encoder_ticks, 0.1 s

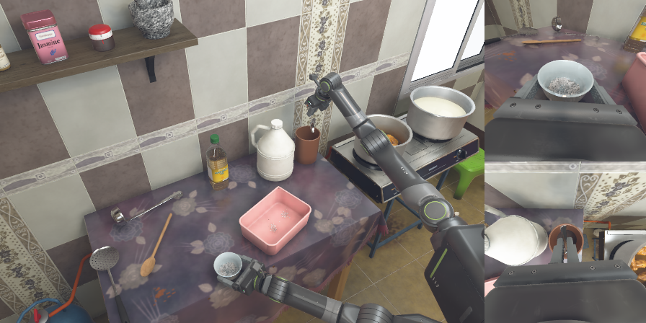R joints 59 87 43 39 -105 11, 395 -823 261, 21 -37 -91, -87 -50 0, 6. L joints 76 -19 15 36 -13 -32, 788 -224 39, 75 -61 -27, -63 -78 0, 95. Torso joints 488. Camera 755 477 1165, -3 -75 -67, -100 7 -3
2724,3038,2541,2489,854,2176,6,2916,1830,2218,2453,1898,1684,95,488

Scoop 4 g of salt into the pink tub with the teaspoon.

2594,3063,2586,2607,902,2228,5,2916,1830,2218,2454,1898,1682,110,488
